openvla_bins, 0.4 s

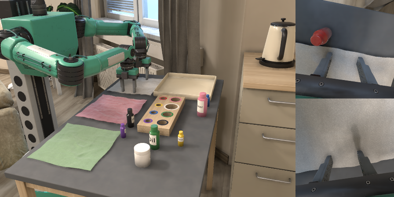R -102 -46 1442, 4 91 41, 95 10 -30, 55. L -36 -128 1620, 4 91 41, 95 10 -31, 55. Base. Camera 1355, -4 -91 -41

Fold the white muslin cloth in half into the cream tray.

128 128 128 128 128 128 116 128 128 128 127 128 129 116 128 128 128
